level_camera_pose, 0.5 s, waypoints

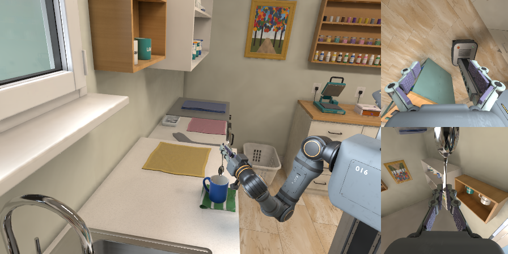R 167 458 895, -33 -10 94, -93 -13 -34, 7. L 582 445 219, 0 100 0, -59 0 81, 106. Camera 690, 2 38 92, 100 -6 0
R542614474467490594407487466007 L645611305500600500441500581106

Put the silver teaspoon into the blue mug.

R541630471467489594407487466000
